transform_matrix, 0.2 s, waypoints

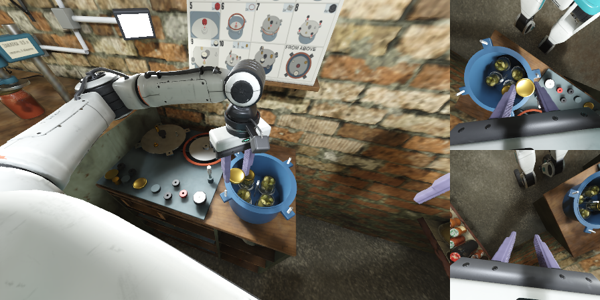R 421 -291 287, 0 0 -100, 51 86 0, 50. L 386 111 204, -1 0 -100, -75 66 1, 51. Base. Head 25 46. Camera 143 34 566, 63 29 -72, 42 -91 0
right matrix: -0.861 0.508 0.002 0.421 0.508 0.861 -0.004 -0.291 -0.004 -0.002 -1.000 0.287; gripper: 0.050
left matrix: -0.656 -0.754 -0.008 0.386 -0.754 0.656 0.003 0.111 0.003 0.007 -1.000 0.204; gripper: 0.051
base: 0.000 0.000 0.000
head: 0.436 0.805

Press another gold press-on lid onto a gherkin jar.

right matrix: -0.861 0.508 0.002 0.421 0.508 0.861 -0.002 -0.291 -0.003 -0.001 -1.000 0.287
left matrix: -0.726 -0.688 -0.004 0.401 -0.688 0.726 -0.005 0.051 0.006 -0.001 -1.000 0.193; gripper: 0.038
